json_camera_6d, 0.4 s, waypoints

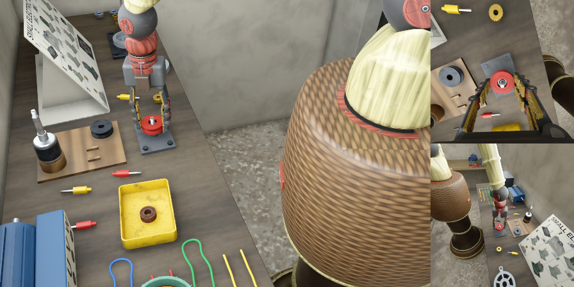R -161 -57 1023, 0 74 67, 100 1 -1, 56. Camera 699, -1 -74 -67
{"arm": {"position": [-0.161, -0.057, 1.023], "rotation": [0.017, -0.673, 0.739, 1.000, 0.009, -0.015], "gripper": 0.056}}

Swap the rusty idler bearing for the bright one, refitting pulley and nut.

{"arm": {"position": [-0.161, -0.057, 1.025], "rotation": [0.018, -0.673, 0.740, 1.000, 0.009, -0.016], "gripper": 0.071}}
